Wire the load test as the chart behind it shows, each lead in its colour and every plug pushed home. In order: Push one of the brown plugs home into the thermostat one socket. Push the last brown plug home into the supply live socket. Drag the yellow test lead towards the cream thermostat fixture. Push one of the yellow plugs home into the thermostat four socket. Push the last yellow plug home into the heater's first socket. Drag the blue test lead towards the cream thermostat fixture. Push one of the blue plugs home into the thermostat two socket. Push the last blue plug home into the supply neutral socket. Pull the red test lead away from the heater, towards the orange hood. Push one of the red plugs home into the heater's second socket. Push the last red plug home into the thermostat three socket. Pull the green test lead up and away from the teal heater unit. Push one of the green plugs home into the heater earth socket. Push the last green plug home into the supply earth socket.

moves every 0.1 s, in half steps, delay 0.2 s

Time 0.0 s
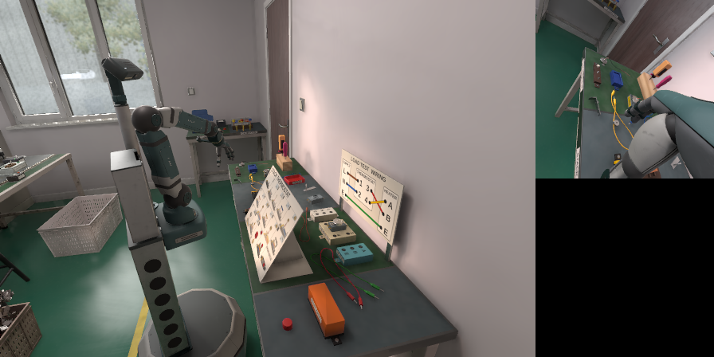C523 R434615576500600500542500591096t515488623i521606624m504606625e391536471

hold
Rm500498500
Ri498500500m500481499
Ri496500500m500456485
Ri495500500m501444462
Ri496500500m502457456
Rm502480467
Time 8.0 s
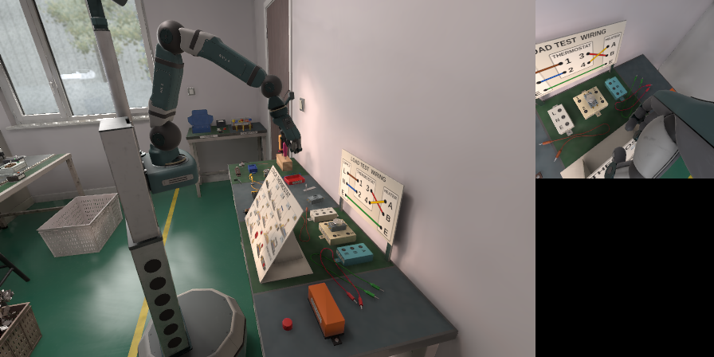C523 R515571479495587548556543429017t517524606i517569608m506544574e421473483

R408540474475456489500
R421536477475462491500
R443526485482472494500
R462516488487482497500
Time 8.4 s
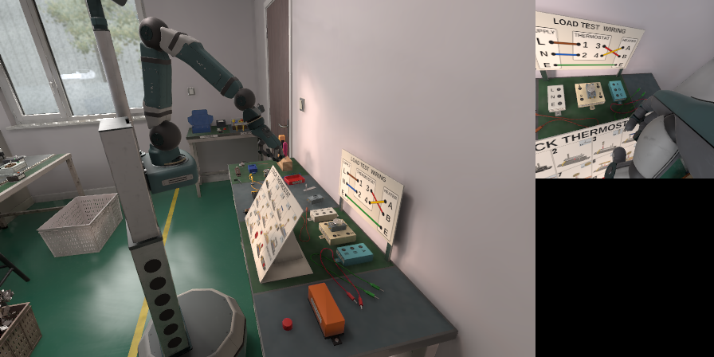C523 R496579474490595530581525447017t517524606i517569608m506544574e406470485

R482508492493490497500
hold
hold
R500498500
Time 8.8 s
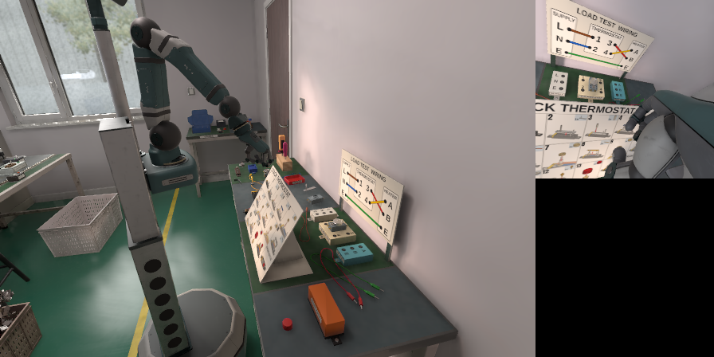C523 R487584471491598518589517458017t517524606i517569608m506544574e400470486

hold
B502500505
B506500514
B510500525
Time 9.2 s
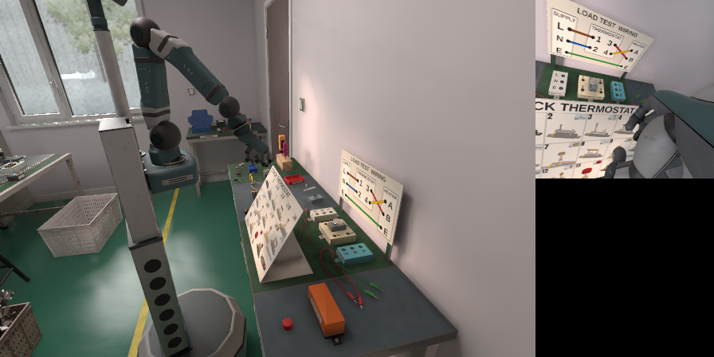C523 R486583471490598518589517458017t517524606i517569608m506544574e399470486

B514500534
B517501543
R500500502 B521501552
B524501559
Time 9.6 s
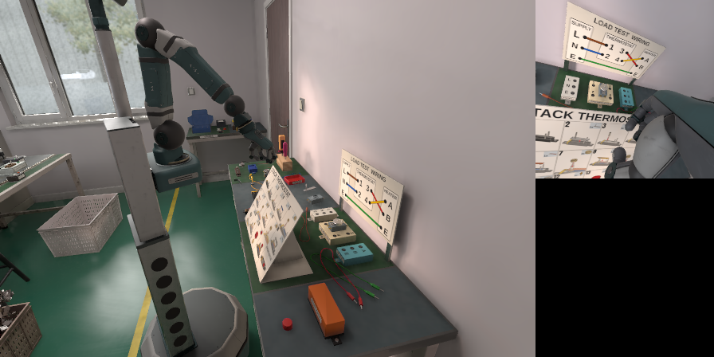C523 R491583482489598517592517465017t517524606i517569608m506544574e402470489

B527502565
B529502572
B531502575
B532502578
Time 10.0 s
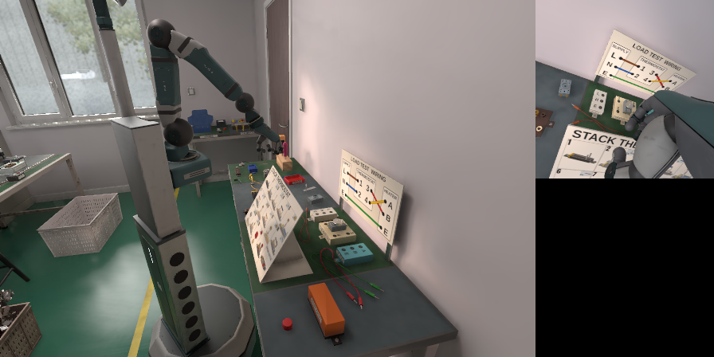C523 R497584508486598515597517483017t517524606i517569608m506544574e408470498

B533503581
B533503582
B533503580
R498500500 B532503577
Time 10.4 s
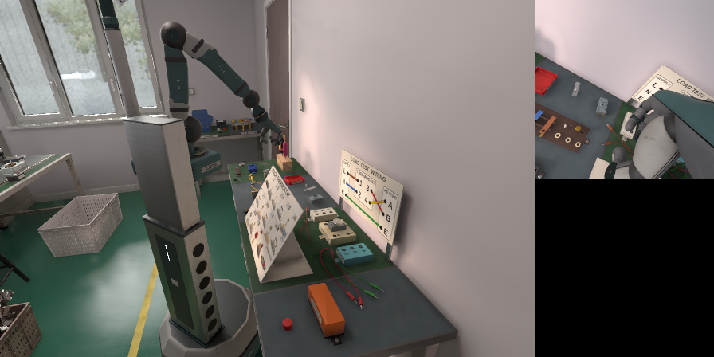C523 R499584537483598512599517503017t517524606i517569608m506544574e414470511

B531502574
B529502570
B527502566
R500500500 B524502560
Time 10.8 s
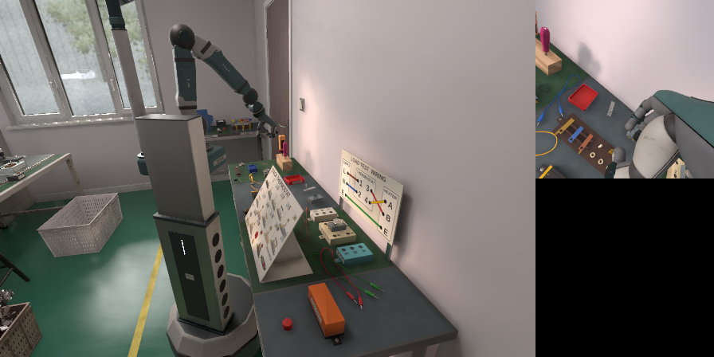C523 R491584574481598507594517528017t517524606i517569608m506544574e417470525

B522502551
B518501543
B514501534
B510501525
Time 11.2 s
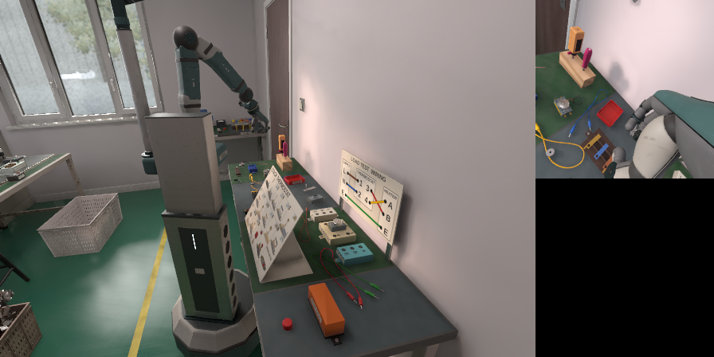C523 R481584597480598504588517545017t517524606i517569608m506544574e417470536

B506501516
R501500498
B502501497
B504501488
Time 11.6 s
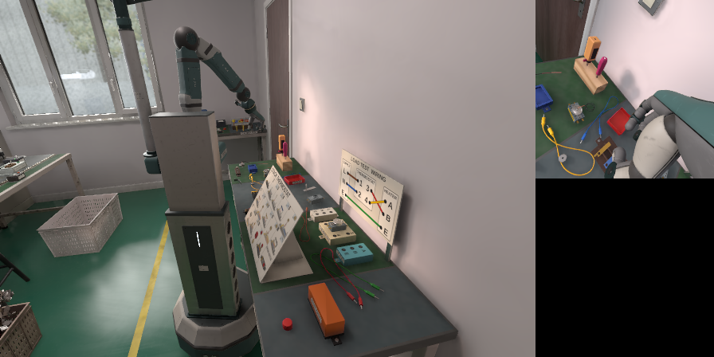C523 R477584606479598502585517550017t517524606i517569608m506544574e416470541

B506501478
B508500469
R502500500 B511500461
B514500453
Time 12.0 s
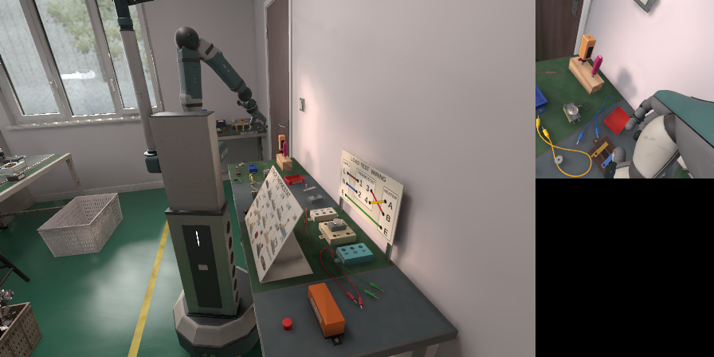C523 R480584604480598503587517546017t517524606i517569608m506544574e417470543

B516500445
B517500438
B519499431
R501500498 B521499425
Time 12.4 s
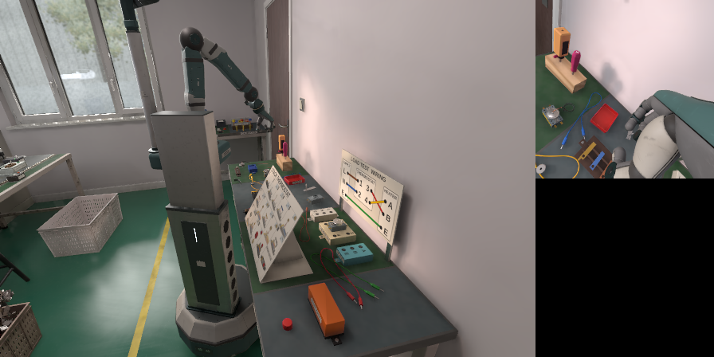C523 R492584600480598506593517534017t517524606i517569608m506544574e420470548

B522499420
B523498416
B524498413
B524498412
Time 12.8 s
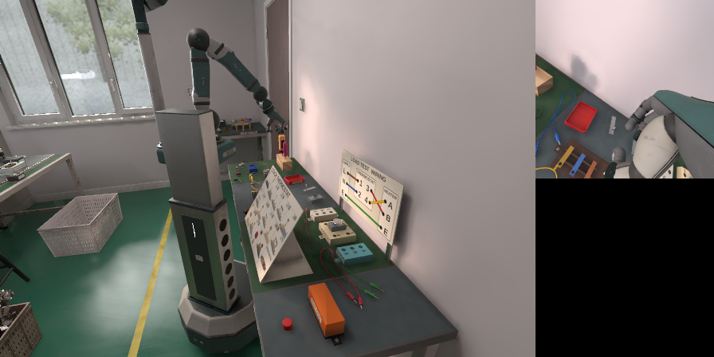C523 R507584591482598510598517514017t517524606i517569608m506544574e425470555

B525498412
R500498498500502500500 B525498411
B525498412
R500500498500500500500 B524498414
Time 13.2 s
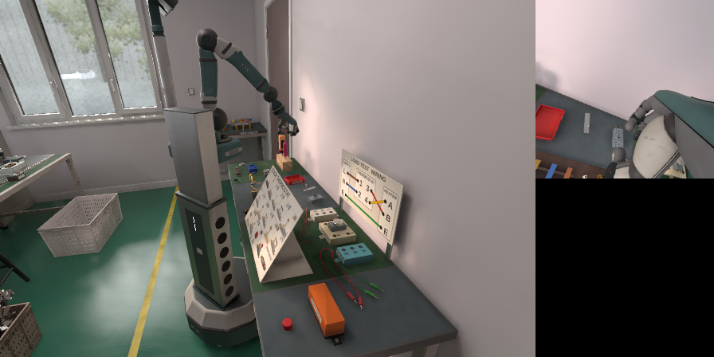C523 R522584576485598514598517489017t517524606i517569608m506544574e434470561

B523498417
R502500500 B522498422
B521498428
R500500500 B519498433
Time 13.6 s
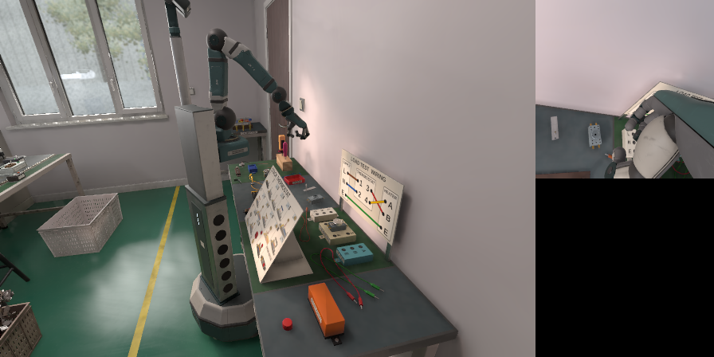C523 R533584558489598517592517465017t517524606i517569608m506544574e443470565

B517498440
B515498448
B513498456
R500500500 B511499464
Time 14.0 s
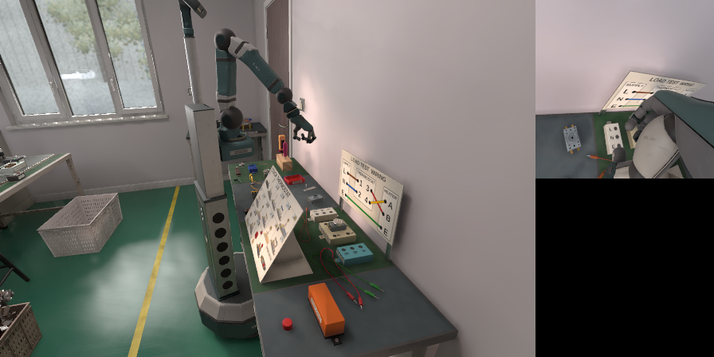C523 R538584543492598519584517448017t517524606i517569608m506544574e452470567

B509499472
B506499481
B503499489
R499500502
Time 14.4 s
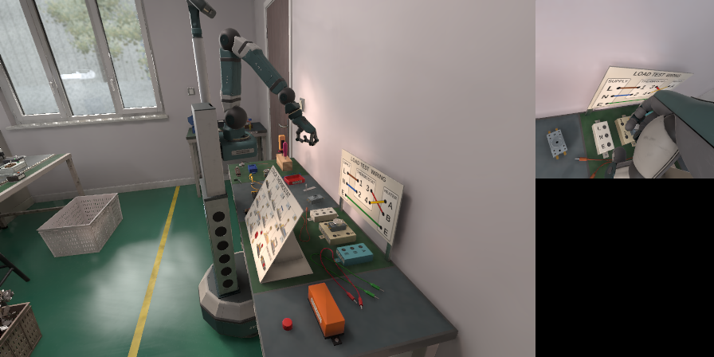C523 R540584535494598520578517440017t517524606i517569608m506544574e457470567

hold
R500500500
hold
hold
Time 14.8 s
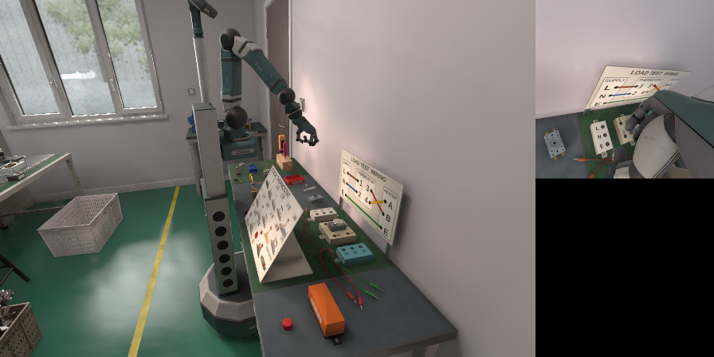C523 R540584534495598520578517439017t517524606i517569608m506544574e458470567

hold
R500518498496494501500t500502500i500499500 B500500500
R501540494492486502500t501507498i501493498m500500498
R503570487487476507500t501503499i501497499m500500499
R504596483484468510500t501509497i501492497m500500498
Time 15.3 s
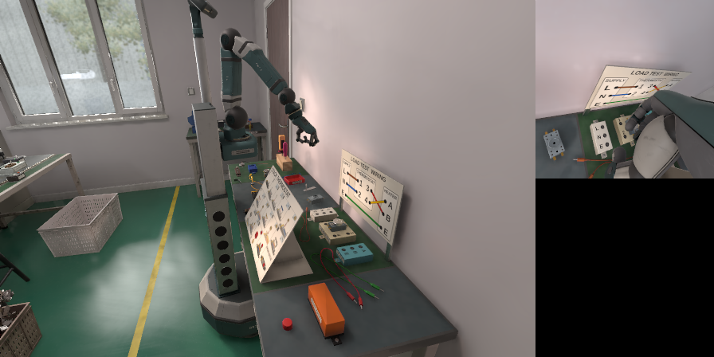C523 R540585534494598519579516440017t517524606i517569608m506544574e459470566

R503618479481466508500t500500501i500498500m500500501
R503628477478466503500t500505499i501494499m500500498
R503632477474466496500t500495502i499504502m500500502
R501634477472468492500t500496501
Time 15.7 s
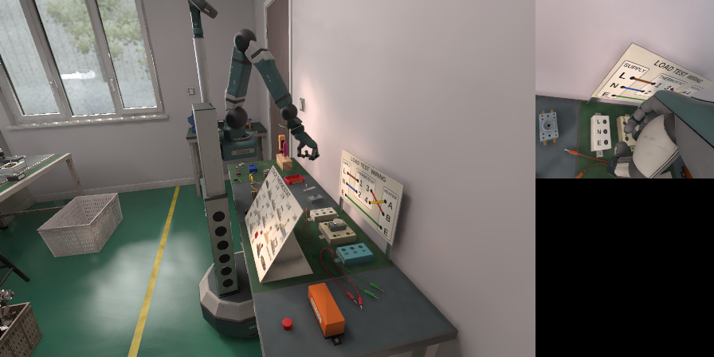C523 R540601530486599508587516454007t518531605i518563606m506543573e478473557

R501632477471470490500
R501626479473474492500
R500612482478482493500
R500594484485488495500
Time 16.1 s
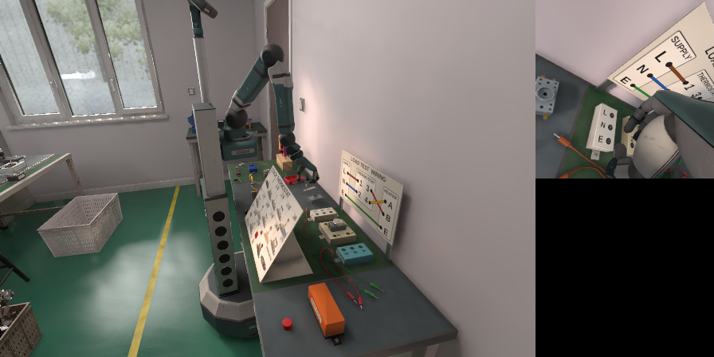C523 R541633524490598484597506477012t517528606i517566607m506543574e507491541

R499570488489492496500
R500548492493496497500
R501524496
hold
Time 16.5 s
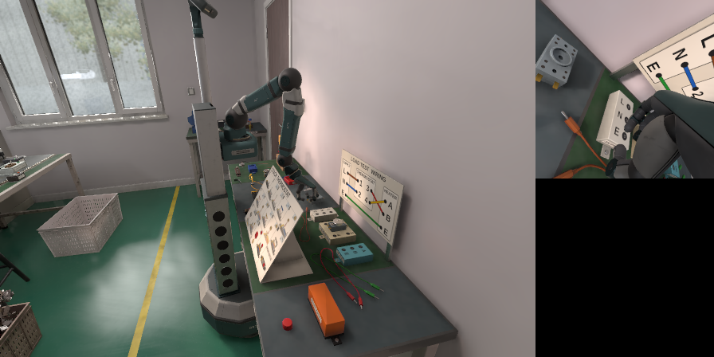C523 R541653520495596471599501487012t518527606i517566607m506543574e522514531

hold
hold
R501514514500496500500
R502530526500492500500
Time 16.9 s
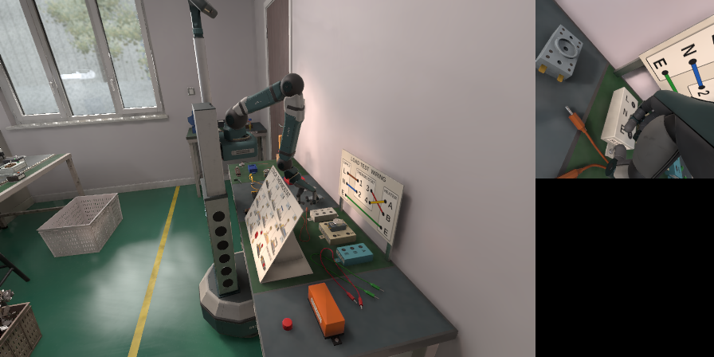C523 R541656519496595470599500487012t518527606i517566607m506543574e523518530

R504540534498490500500
R504542536500490498500
R503540530500492498500
R500534518500494500500
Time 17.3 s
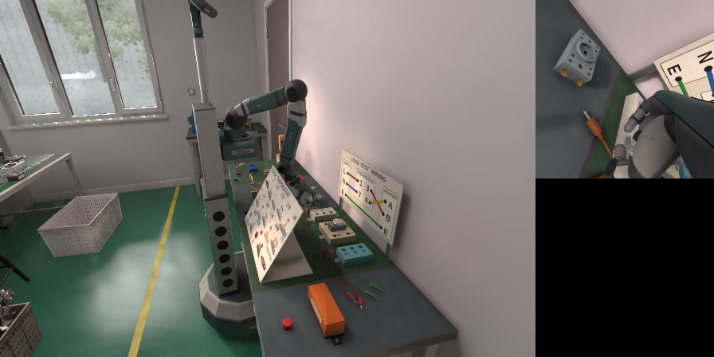C523 R542663525498595469600500493012t518527606i517566607m506543574e527523532

R500528510
R501524506
R500514502
hold
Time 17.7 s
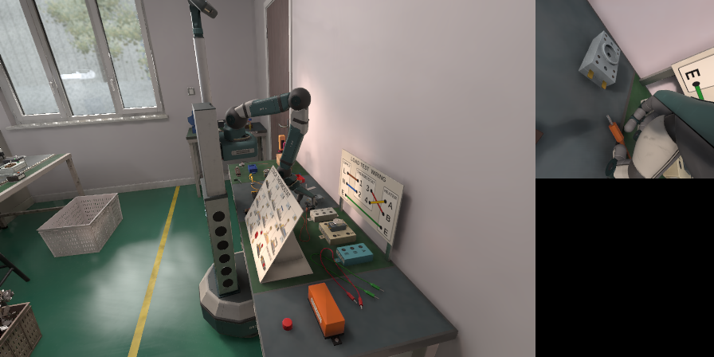C523 R542670528499595469600500497012t518527606i517566607m506543574e531532534

hold
Rt500505500i500496500
hold
Ri500495500
Ri500495500
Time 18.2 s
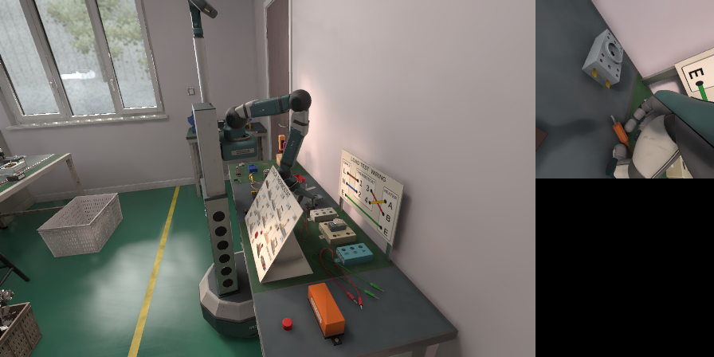C523 R542671528499595469600500496010t517529606i518565607m506543574e532534533

R500502500t500501500
Rt500498500i501495500
Rt500496500i501495500
hold
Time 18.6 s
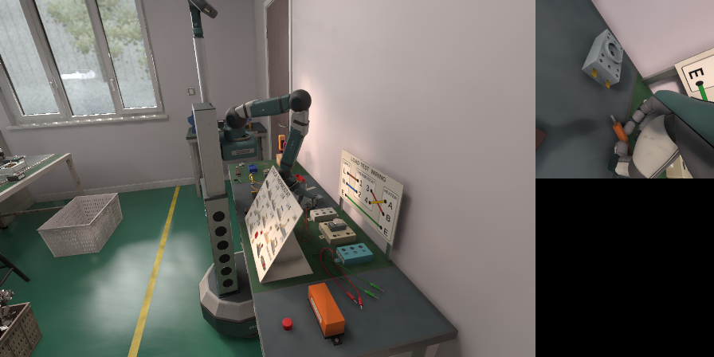C523 R542671528499595469600500496004t518533606i518560607m506543574e532534533

Ri500496500
Ri500496500
Ri500496500
R498502500i500496500
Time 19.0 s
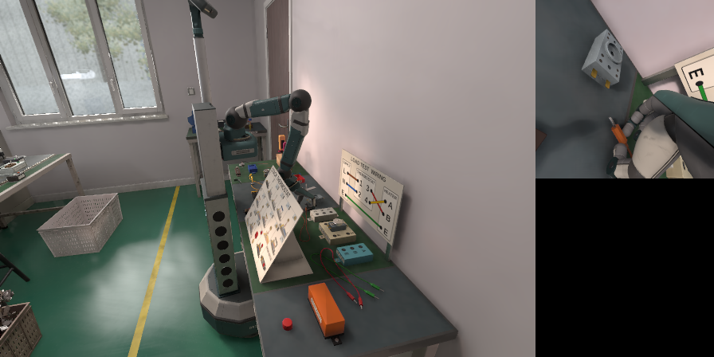C523 R542671528499595469600500496006t517529606i519556607m506543574e532534534

Rt500501500i500499500
Rt500504499i500498499m500500498
R498502500t501505498i501497498m500500497
Rm500500497
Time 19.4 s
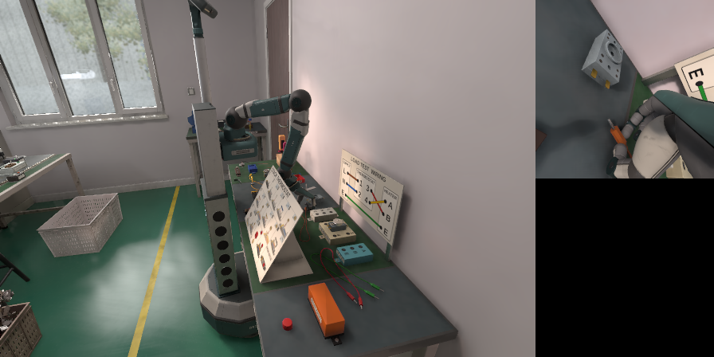C523 R542671528499595469600500496004t517529606i519554607m506543574e532534534

Rt501503499i501496498m500500497
Rt500503499m500500497
Rm500500497
Rt499502499m500500497
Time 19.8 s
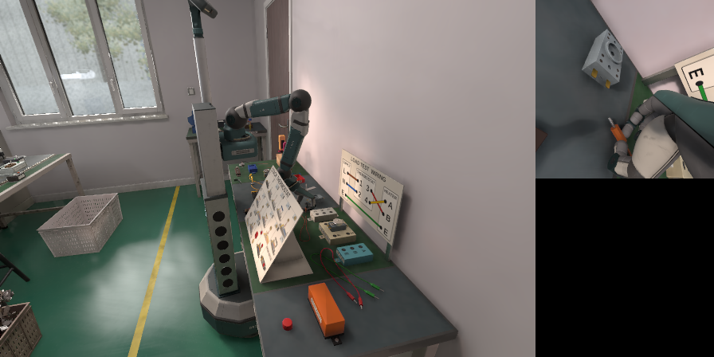C523 R542671528499595469600500496001t518533606i519554607m506543571e532534534

Rm500500497
hold
Rm500500497
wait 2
Rm500501498
hold
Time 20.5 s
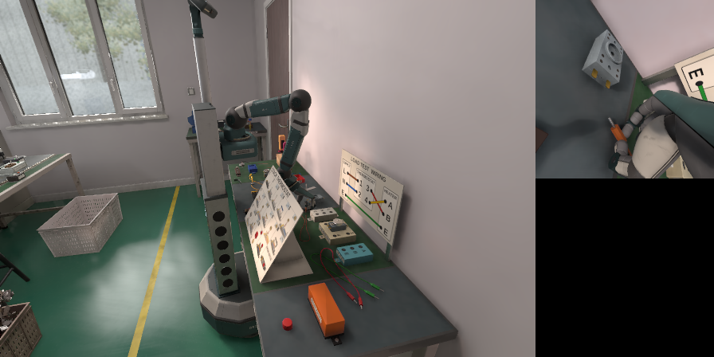C523 R542671528499595469600500496001t518533606i519554608m506544565e532534534

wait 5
R498502500506506499500
R497502503512514497500
R493502506520526497500
R492502508528534496500
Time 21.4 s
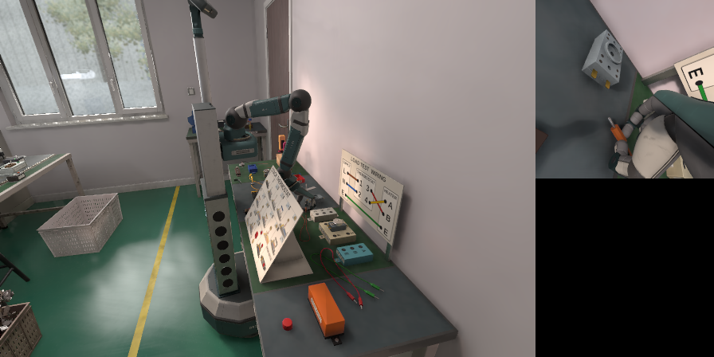C523 R542671529499596471600499495001t518533606i519554608m506545563e532534534

R490500509531540493500
R488500509531544491500
R490500511530544487500t500500499
R490502511527542485500t500499500i500497499m500500501
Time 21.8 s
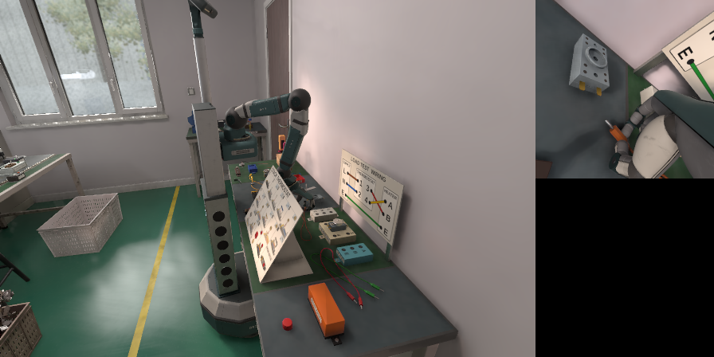C523 R540671531498599489596499471001t517534606i519555608m506545563e531533533

R490502511527542483500m500500503
R490502509526542482500i500497499
R490502509526542478500m500500503
R490502509525542474500i501496498
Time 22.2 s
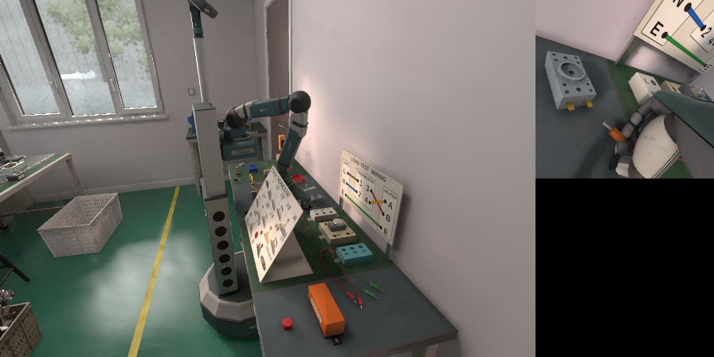C523 R538671534508599510582499442002t517532606i519554608m506544564e531535531

R492502508524540472500t501501499
R493502506524536470500t501502499i501496498m500500499
R497502503521534468500i501496498m500500498
R499504502519530467500t501502499i501495497m500500497
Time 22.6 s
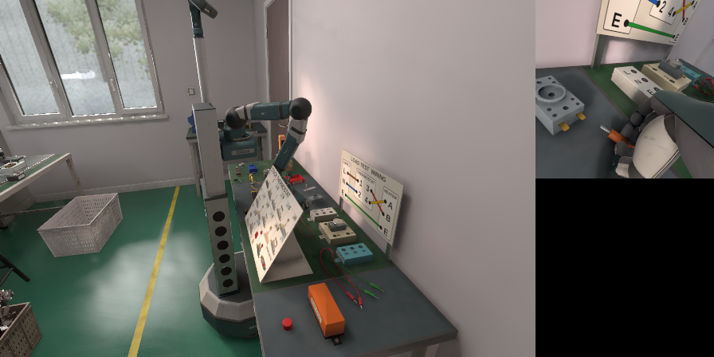C523 R537671536531592522560499420002t517532606i519554608m506544567e532543530

R498504500514522474500
R498504500508514482500
R500504500504506491500
hold
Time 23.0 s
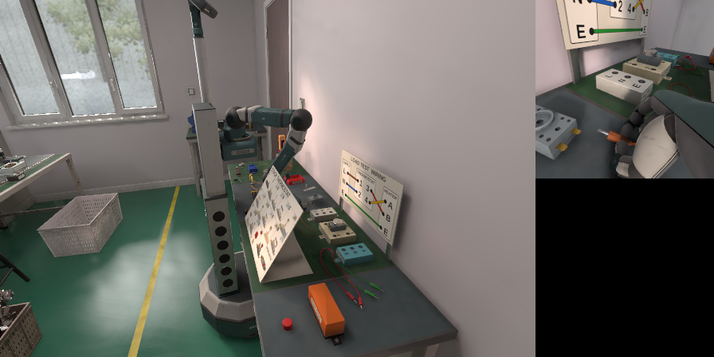C523 R538671537554581525543500410001t517533606i520554608m506544564e533554529

R500502500
hold
R500500500t501502499i500494497
R500484500t501506497i501491495
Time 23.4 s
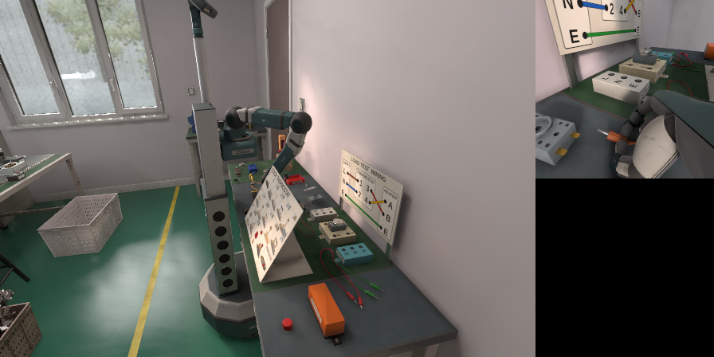C523 R538671537559577525539500408001t517533606i520554607m506544564e533557529

R501464498t502507496i502490494
R506442490491494506500t501505497i502491495m500501499
R513428478483488514500t500502499i501494496
R524424462472478523500t500500499i501494497
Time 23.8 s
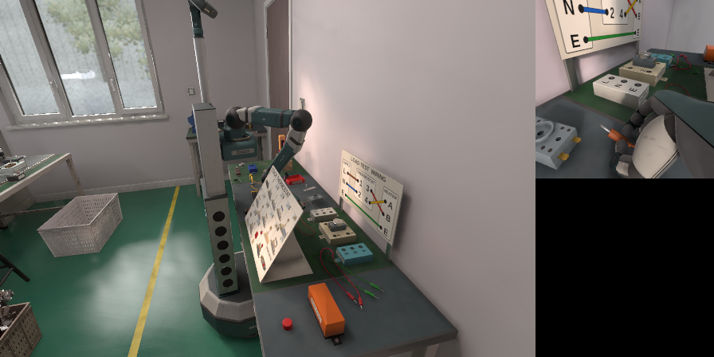C523 R538667537559577525539500408000t518534606i519554608m506544564e533553529

R531428450464470529500
R536434444462466531500
R540440443462462531500i501495497
R542448443459460528500
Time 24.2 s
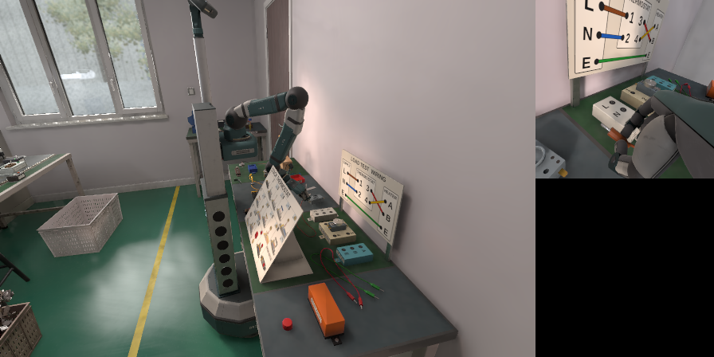C523 R542653529543589517553490416001t518533606i519554608m506545563e527527528

R544458443456460525500
R546470442456460521500t499503499
R548480442455462517500i501495497
R547488446452462515500t499504498i501494496
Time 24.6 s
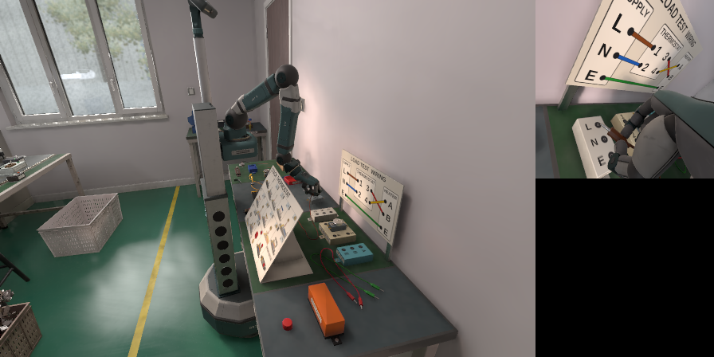C523 R550642516521598497577482439002t518533606i519553608m506545563e517508530

R545492448452462513500t500504497i502492495
R546494450450464514500t500505496i502491494
R544496453450466514500t500506496i502490493
R543498455450466514500t500506496
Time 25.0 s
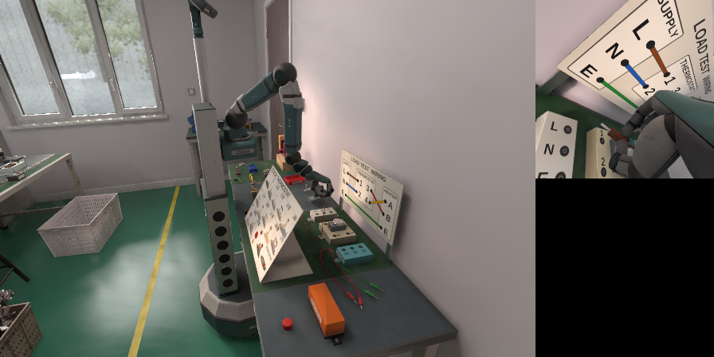C523 R560638503514594468593477471001t518534607i519554608m506545563e516507530

R541500458448468514500i501489493
R538504462452472513500
R532514468460476511500
R522528480473484508500t500504497i502491494
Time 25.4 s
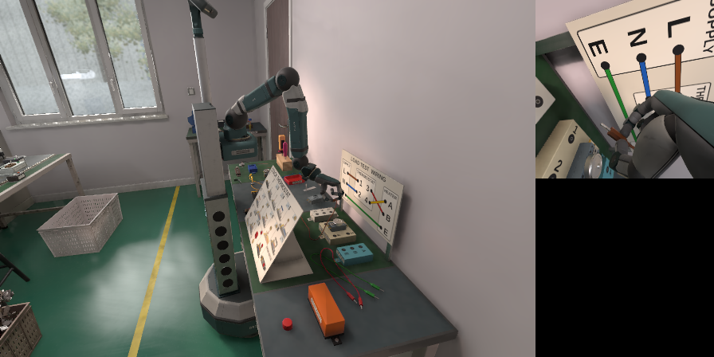C523 R569637492516578439598482504000t518534606i520554608m506545563e519512528

R510540491486492503500t500503498i502492495
R503540497t499500499i501494496
R500534500498500500500
R500520500
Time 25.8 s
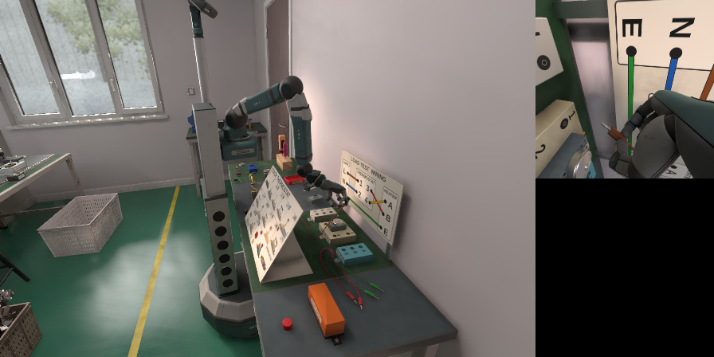C523 R574642486520564426598491519001t518534606i519554608m506545563e523521525

R499506502500500500500
hold
hold
R501506498495496503500
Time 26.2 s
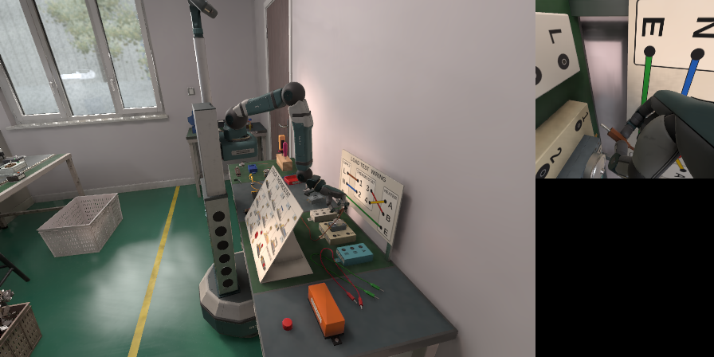C523 R574647486520564426598492519002t518533606i519554608m506545563e524525524

R503514497489492507500
R503522497483490508500
R503524497480488511500
R503520497482490510500
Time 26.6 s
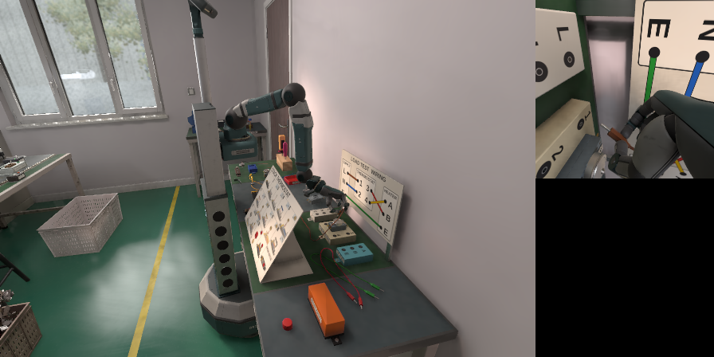C523 R574648486520561424597495522002t518533606i519554608m506545563e525527524

R503514497487492507500
R502508500
R500504500498498500500
R500500500
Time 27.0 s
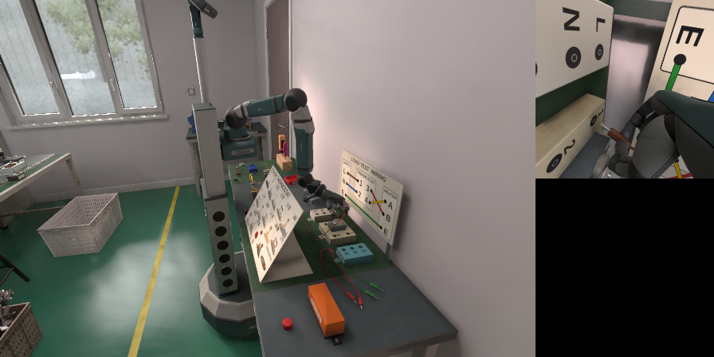C523 R575652485523553418595504529002t518533606i519554608m506545563e526532524

hold
R500500500
R500504498503502497500
R500510498505504497500
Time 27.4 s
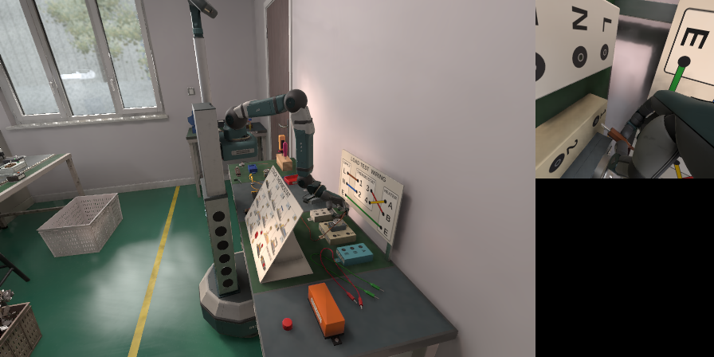C523 R575653485523552418595505530002t518533606i519554608m506545563e526533524

R500510498
R500506500502502500500
R498504500
R499506502500500500500
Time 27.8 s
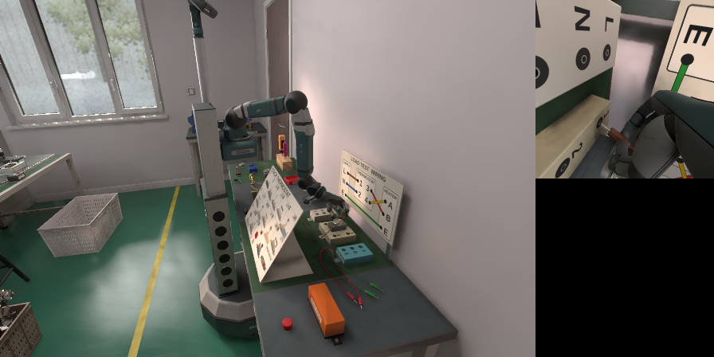C523 R575654484522554419596503528002t518533606i519554608m506545563e527534523

R500506502
R500506502
hold
hold
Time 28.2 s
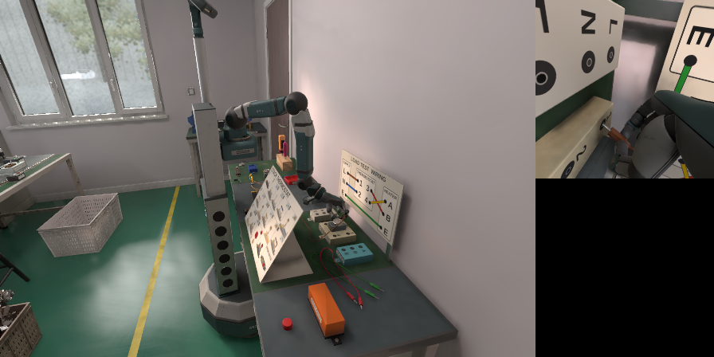C523 R575655485522554419596503528002t518533606i519554608m506545563e527535523

Rt500502499i502493496
Rt500504499i502492495
Rt500505498
Rt500506497i500491494
